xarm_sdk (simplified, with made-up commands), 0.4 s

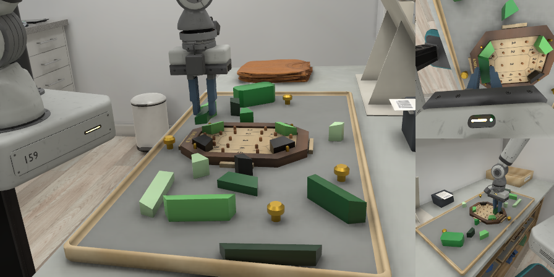R 388 210 89, 0 1 -100, 96 28 1, 21. Camera 832 -497 340, -50 79 -35, 86 51 -7
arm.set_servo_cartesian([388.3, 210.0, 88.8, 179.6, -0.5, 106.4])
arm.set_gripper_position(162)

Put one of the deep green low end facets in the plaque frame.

arm.set_servo_cartesian([384.1, 196.9, 75.9, 180.1, 0.1, 106.5])
arm.set_gripper_position(0)
